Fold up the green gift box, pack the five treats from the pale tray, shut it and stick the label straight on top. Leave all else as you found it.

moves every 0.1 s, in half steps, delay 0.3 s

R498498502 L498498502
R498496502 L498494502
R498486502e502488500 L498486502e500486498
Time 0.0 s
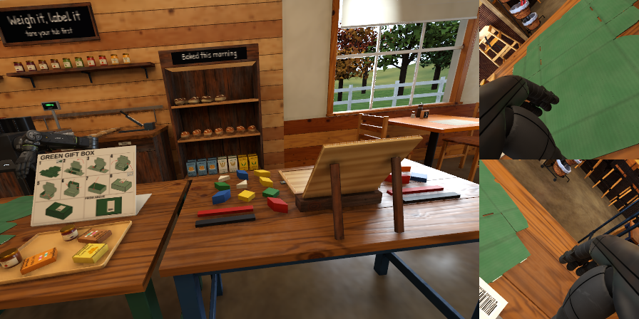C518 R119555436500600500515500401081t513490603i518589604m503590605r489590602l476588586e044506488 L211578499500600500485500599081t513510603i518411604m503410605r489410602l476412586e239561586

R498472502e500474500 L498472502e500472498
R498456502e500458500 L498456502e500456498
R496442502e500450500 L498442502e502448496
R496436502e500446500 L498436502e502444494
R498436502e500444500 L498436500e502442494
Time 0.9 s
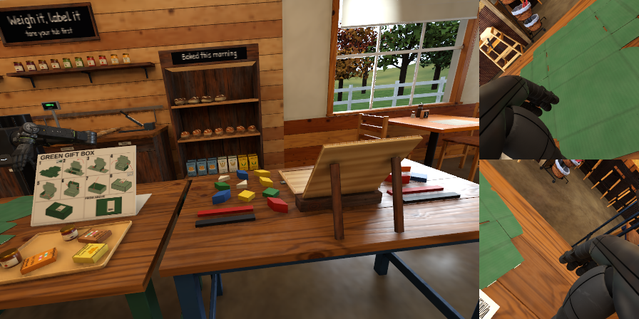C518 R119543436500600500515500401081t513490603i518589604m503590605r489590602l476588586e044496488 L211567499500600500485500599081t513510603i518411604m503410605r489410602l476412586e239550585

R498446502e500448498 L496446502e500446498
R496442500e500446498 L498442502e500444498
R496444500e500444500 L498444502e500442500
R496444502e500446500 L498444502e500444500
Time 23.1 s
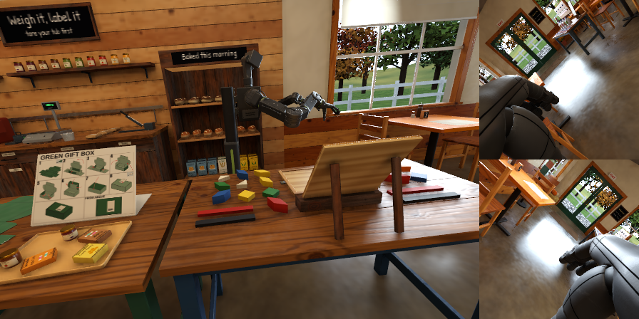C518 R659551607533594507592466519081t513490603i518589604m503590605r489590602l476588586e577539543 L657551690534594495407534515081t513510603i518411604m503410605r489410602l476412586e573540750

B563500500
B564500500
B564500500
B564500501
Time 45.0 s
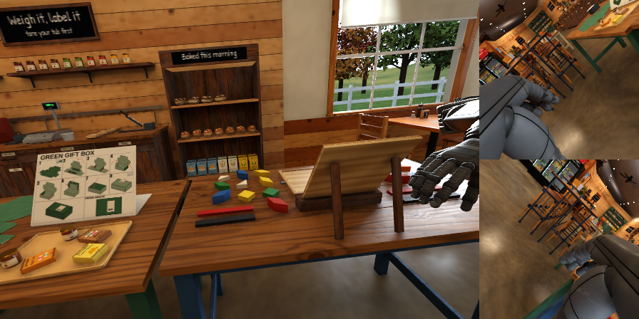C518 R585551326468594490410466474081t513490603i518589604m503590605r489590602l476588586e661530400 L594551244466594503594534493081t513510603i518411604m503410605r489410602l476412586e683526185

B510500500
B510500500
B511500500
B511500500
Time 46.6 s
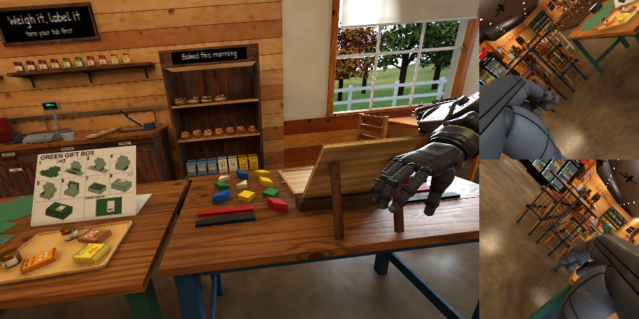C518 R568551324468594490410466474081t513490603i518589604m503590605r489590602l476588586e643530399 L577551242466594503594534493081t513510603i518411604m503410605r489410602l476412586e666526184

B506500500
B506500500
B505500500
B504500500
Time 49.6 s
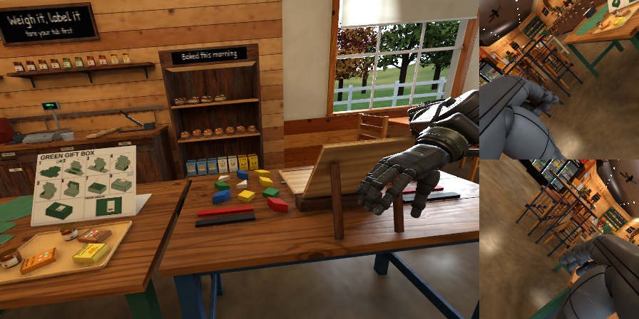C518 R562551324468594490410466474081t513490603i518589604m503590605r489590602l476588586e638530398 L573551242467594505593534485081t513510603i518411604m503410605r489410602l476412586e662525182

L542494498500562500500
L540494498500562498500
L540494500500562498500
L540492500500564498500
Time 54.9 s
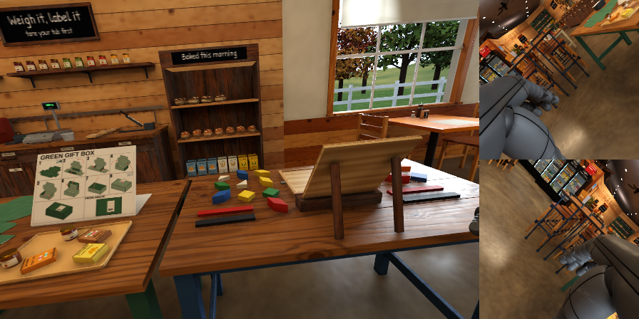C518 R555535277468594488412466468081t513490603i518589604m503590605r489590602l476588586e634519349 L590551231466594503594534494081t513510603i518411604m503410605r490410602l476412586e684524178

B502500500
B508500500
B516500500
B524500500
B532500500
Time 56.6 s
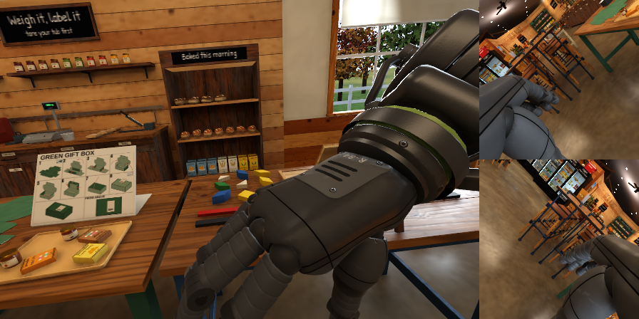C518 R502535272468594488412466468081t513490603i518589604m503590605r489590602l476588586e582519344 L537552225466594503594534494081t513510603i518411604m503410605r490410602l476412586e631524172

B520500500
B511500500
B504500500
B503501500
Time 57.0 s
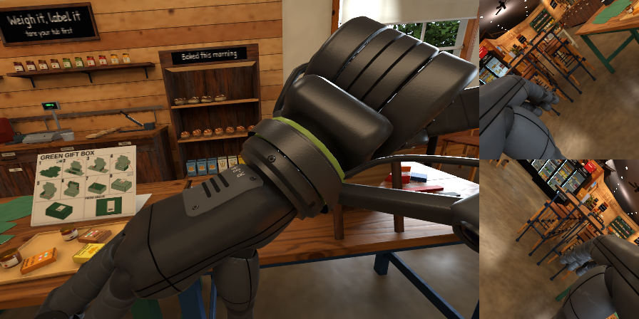C518 R486535270468594488412466468081t513490603i518589604m503590605r489590602l476588586e567519342 L522552223466594503594534494081t513510603i518411604m503410605r490410602l476412586e616524170

B506501500
B509502499
B513503499
B517504499
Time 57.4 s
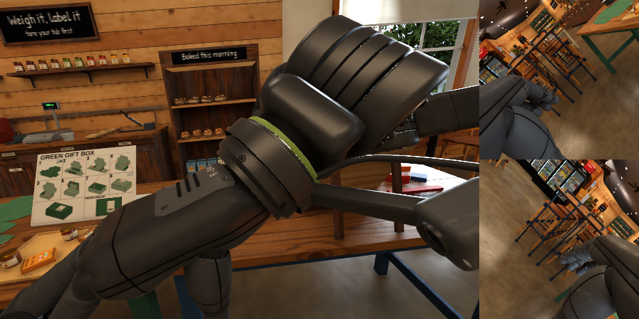C518 R484535270467594488412465468081t513490603i518589604m503590605r489590602l476588586e564519342 L519551223465594503594535494081t513510603i518411604m503410605r490410602l476412586e613524170

B520504499
B523504498
B526505498
B529506498
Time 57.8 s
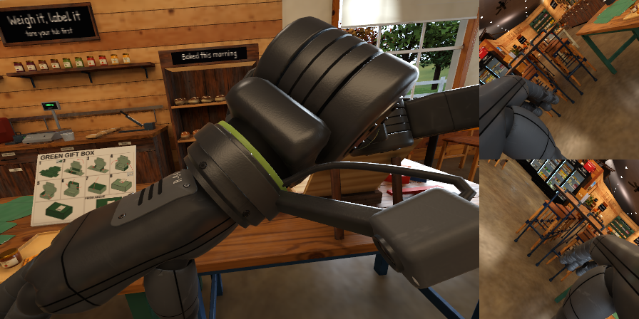C518 R478535269468594488412466468081t513490603i518589604m503590605r489590602l476588586e559519340 L514551222466594503594534494081t513510603i518411604m503410605r490410602l476412586e607524168

B532507498
B535507498
B538507498
B541508497
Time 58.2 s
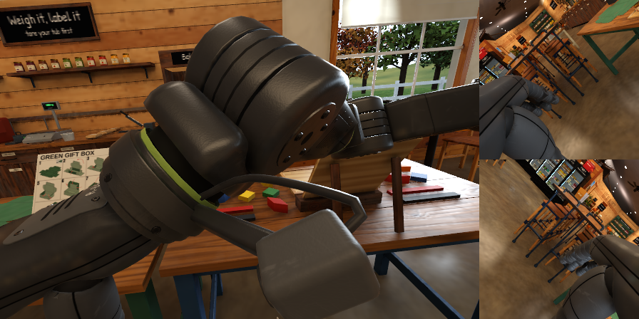C518 R468535267467594489411465469081t513490603i518589604m503590605r489590602l476588586e549519337 L503551220466594503594535493081t513510603i518411604m503410605r490410602l476412586e596524166

B543509497
B546509497
B548510497
B550510497
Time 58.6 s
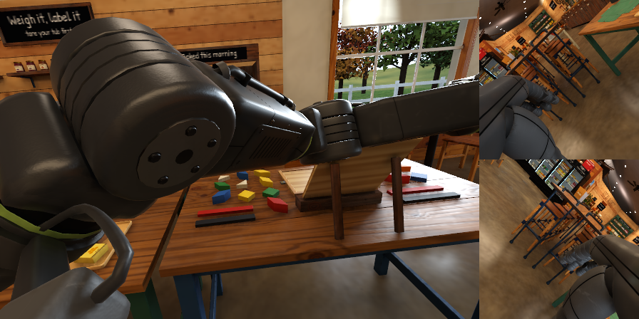C518 R452535263467594489411466470081t513490603i518589604m503590605r489590602l476588586e533519333 L487551216466594503594535492081t513510603i518411604m503410605r490410602l476412586e580524161

B552510497
B554511497
B555511496
B556511496
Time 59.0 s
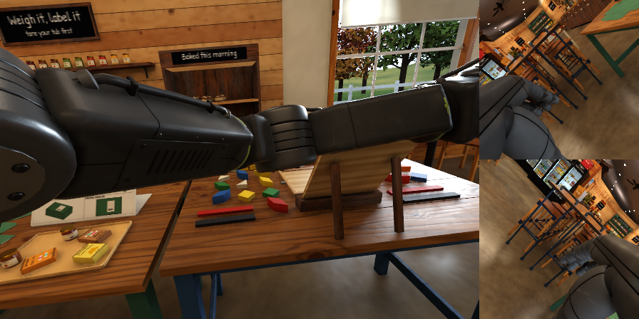C518 R433535259467594489411466470081t513490603i518589604m503590605r489590602l476588586e514519328 L467551211466594504593534491081t513510603i518411604m503410605r490410602l476412586e559524156

B558511496
B559512496
B559512496
B560512496
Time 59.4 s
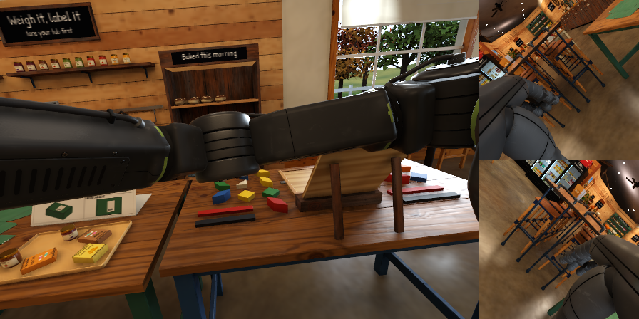C518 R409535254467594489411466471081t513490603i518589604m503590605r489590602l476588586e492519323 L443551206466594504593534491081t513510603i518411604m503410605r490410602l476412586e535524150

B561512496
B561513496
B561513496
B561512496
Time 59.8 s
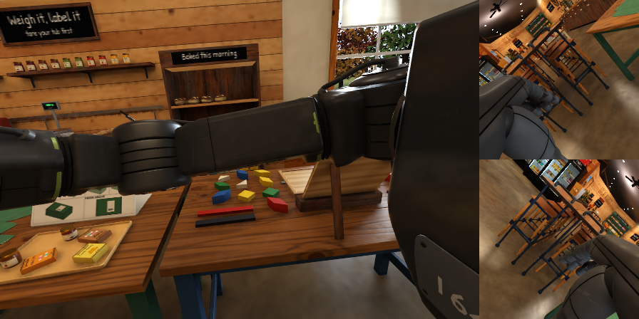C518 R385535250467594490410466472081t513490603i518589604m503590605r489590602l476588586e468519318 L418551202466594504593534489081t513510603i518411604m503410605r490410602l476412586e509524144

B560512496
B559512496
B559512496
B558511496
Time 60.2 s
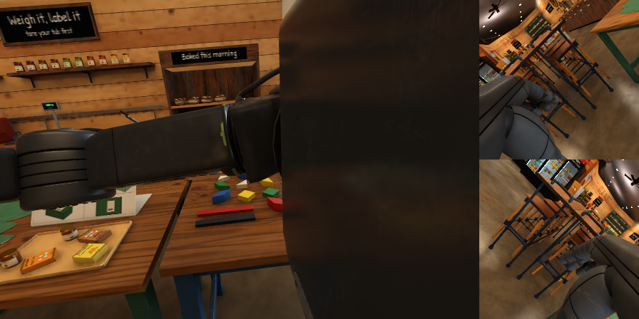C518 R359535245467594490410466473081t513490603i518589604m503590605r489590602l476588586e443519312 L391551197466594505593534488081t513510603i518411604m503410605r490410602l476412586e482524138

B557511497
B556511497
B554511496
B552510496
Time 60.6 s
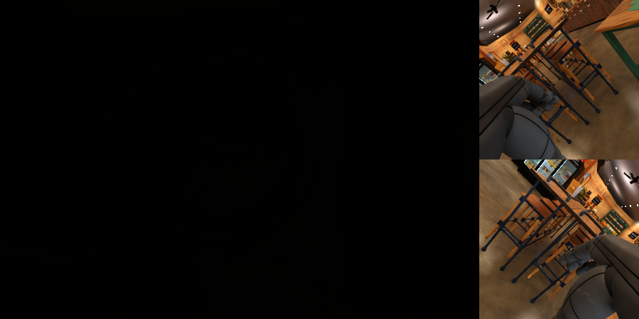C518 R334535242467594491410466474081t513490603i518589604m503590605r489590602l476588586e419519307 L366551192466594505593534487081t513510603i518411604m503410605r490410602l476412586e456524133

B551510497
B549510497
B546510497
B544509497
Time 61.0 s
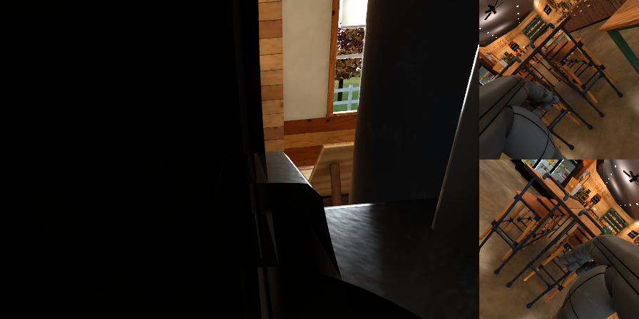C518 R311535238467594491409466475081t513490603i518589604m503590605r489590602l476588586e396519303 L342551189466594506593534486081t513510603i518411604m503410605r490410602l476412586e431524128

B541508497
B539508497
B536507498
B533507498
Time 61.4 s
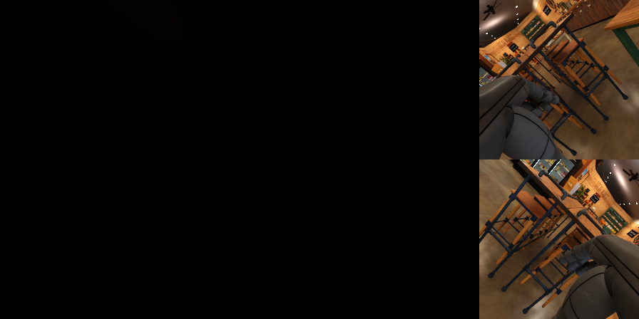C518 R291535235467594491409466476081t513490603i518589604m503590605r489590602l476588586e377519299 L322551185466594506593534485081t513510603i518411604m503410605r490410602l476412586e411524124

B530506498
B527505498
B524505499
B521504499
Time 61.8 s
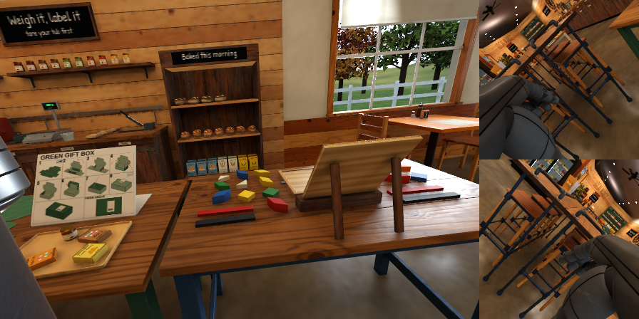C518 R275535233467594491409466477081t513490603i518589604m503590605r489590602l476588586e362519297 L306551183466594506593534485081t513510603i518411604m503410605r490410602l476412586e394524121

B517503499
B514503499
B511503499
B507502499
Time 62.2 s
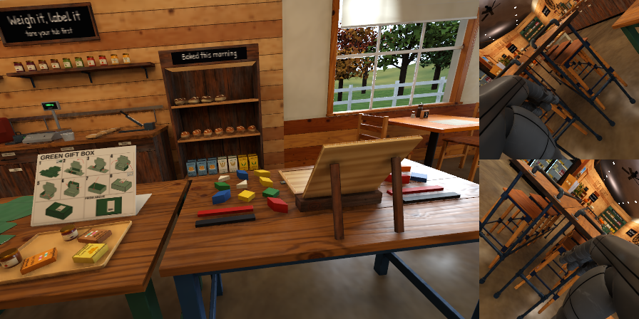C518 R265535232467594492409466477081t513490603i518589604m503590605r489590602l476588586e352519295 L295551182466594506593534484081t513510603i518411604m503410605r490410602l476412586e383524120

hold
B502501498
B504504494
B508508488
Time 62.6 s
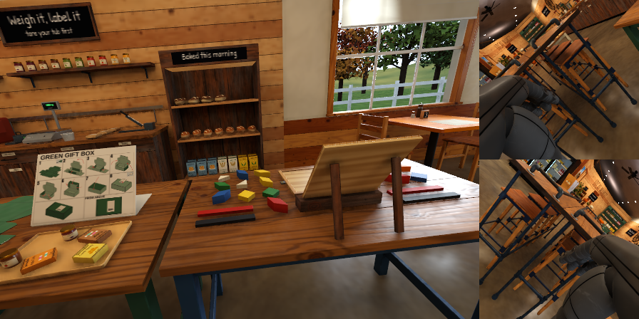C518 R260535231467594492409466478081t513490603i518589604m503590605r489590602l476588586e347519294 L290551181466594506593534484081t513510603i518411604m503410605r490410602l476412586e378524119

B513512481
B518516474
B522521468
B526524462
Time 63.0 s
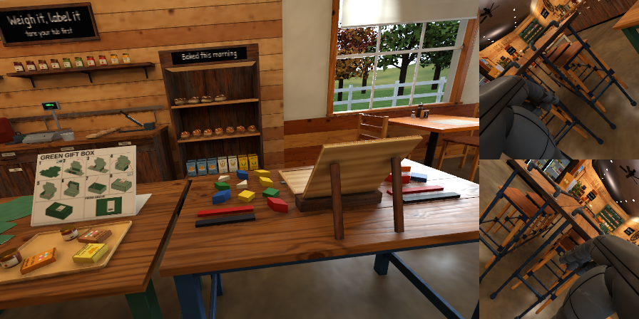C518 R259535234466594492409465479081t513490603i518589604m503590605r489590602l476588586e347519294 L288551183466594507592535482081t513510603i518411604m503410605r490410602l476412586e374524118

B530527456
B534530451
B537534445
B541537441
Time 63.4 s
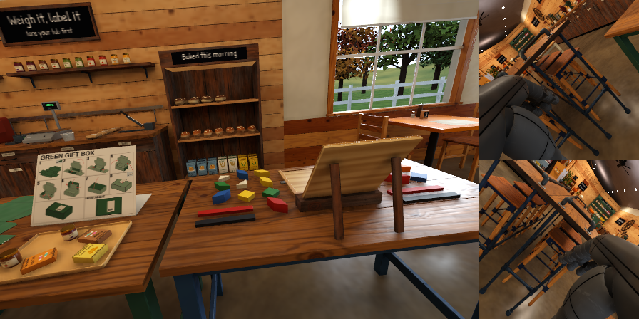C518 R250535242466594495407466488081t513490603i518589604m503590605r489590602l476588586e343519294 L275551188467594510590534474081t513510603i518411604m503410605r490410602l476412586e355524117

B544539436
B547541432
B549543429
B552545426
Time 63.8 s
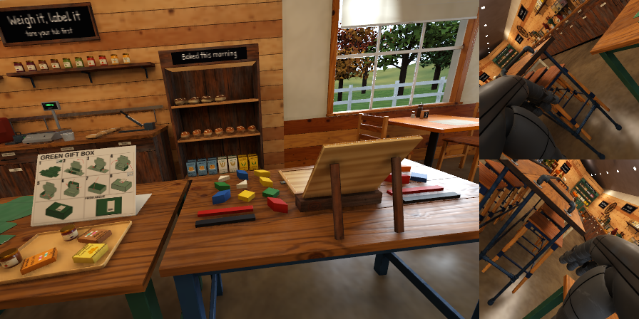C518 R238535258466594501406466502081t513490603i518589604m503590605r489590602l476588586e338519295 L254551201469594515585535460081t513510603i518411604m503410605r490410602l476412586e322524118

B554546423
B555548421
B556549419
B557549418
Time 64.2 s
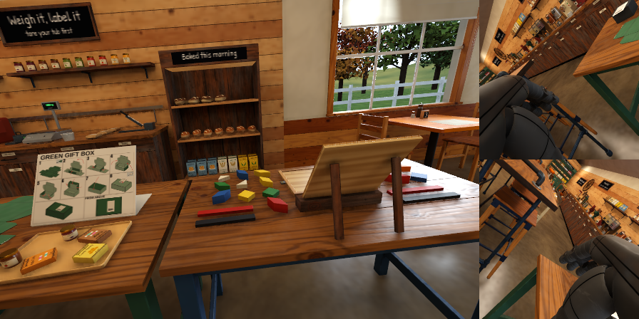C518 R226535282466594508409466522081t513490603i518589604m503590605r489590602l476588586e332519298 L230551223473594521575535444081t513510603i518411604m503410605r490410602l476412586e279524128

B558549418
B558549418
B558549418
B557548419
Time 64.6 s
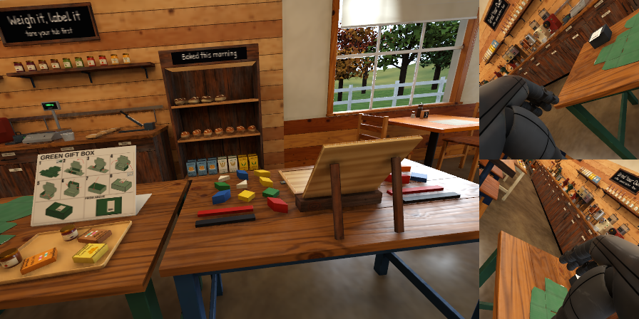C518 R219535311469594516416466543081t513490603i518589604m503590605r489590602l476588586e326519302 L209551254479594527560534427081t513510603i518411604m503410605r490410602l476412586e235524149

B555547421
B553546423
B552545426
B550544429
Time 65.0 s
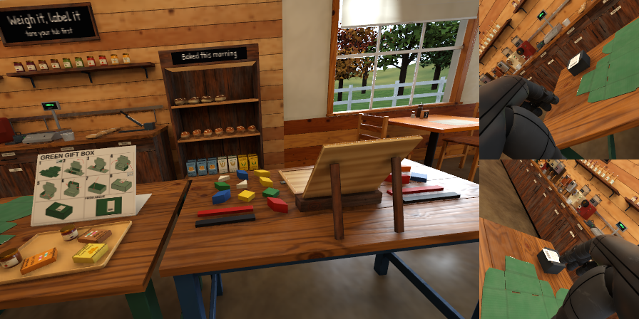C518 R219535343474594523429466561081t513490603i518589604m503590605r489590602l476588586e321519308 L196551289486594531540534415081t513510603i518411604m503410605r490410602l476412586e195524182

B547541433
B544539436
B541536441
R506498498500500500500 B537534445
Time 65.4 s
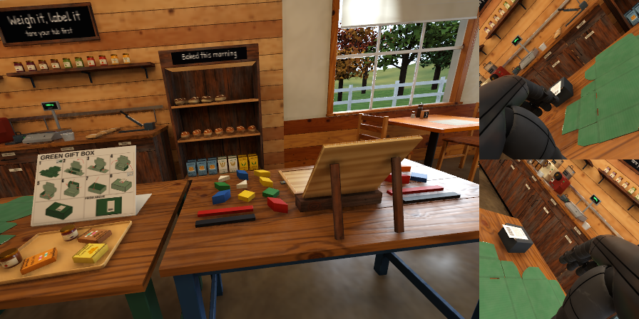C518 R226535371480594528444466576081t513490603i518589604m503590605r489590602l476588586e318519314 L191551323493594534521534408081t513510603i518411604m503410605r490410602l476412586e167524219

R504498496 B533530451
B530527456
B526524462
B521520468
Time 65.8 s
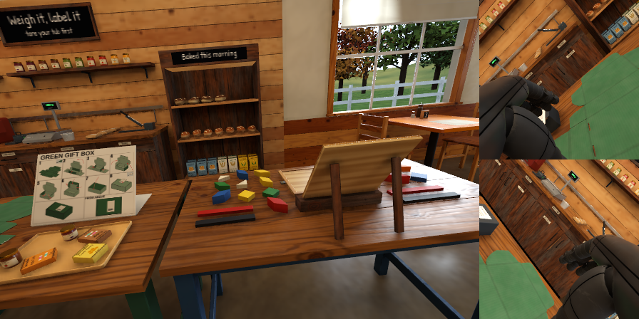C518 R236535392485594531458466584081t513490603i518589604m503590605r489590602l476588586e316519320 L193551351499594534504534406081t513510603i518411604m503410605r490410602l476412586e151524252

B517516474
B513512481
B509509487
hold
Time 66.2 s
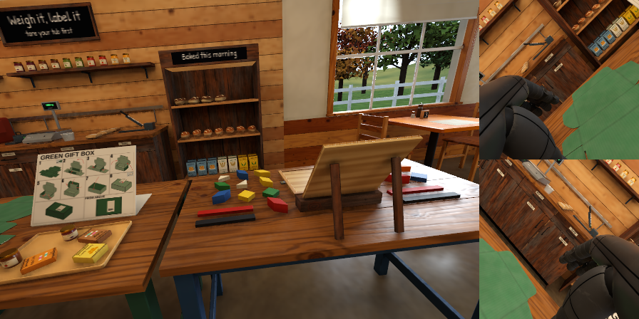C518 R244535404489594532468466589081t513490603i518589604m503590605r489590602l476588586e316519323 L197552369503594534493534406081t513510603i518411604m503410605r490410602l476412586e144524275

hold
hold
hold
hold
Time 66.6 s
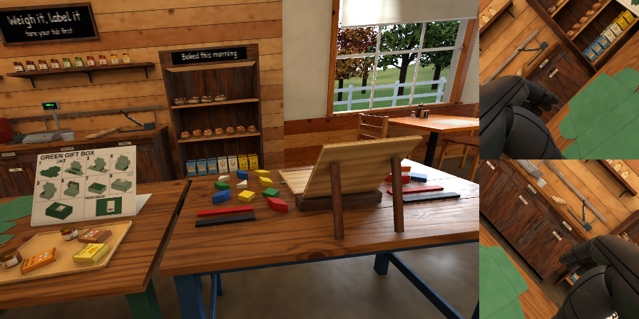C518 R247535408490594533472466590081t513490603i518589604m503590605r489590602l476588586e315519325 L199551375504594534489534407081t513510603i518411604m503410605r490410602l476412586e142524284

hold
hold
hold
hold
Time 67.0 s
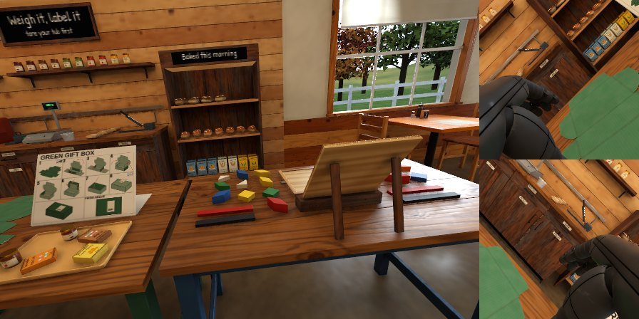C518 R247535408490594533472466590081t513490603i518589604m503590605r489590602l476588586e315519325 L199551375504594534490535407081t513510603i518411604m503410605r490410602l476412586e142524284

B501501500
B507506500
B516515501
B526525501
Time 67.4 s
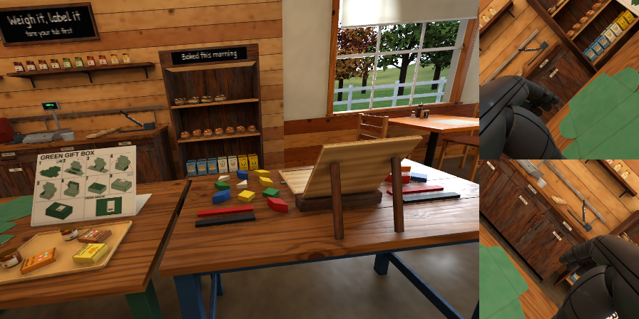C518 R247535408490594533472466590081t513490603i518589604m503590605r489590602l476588586e315519325 L199551375504594534490534407081t513510603i518411604m503410605r490410602l476412586e142524284

B534534502
B540540502
B544543502
B546544502
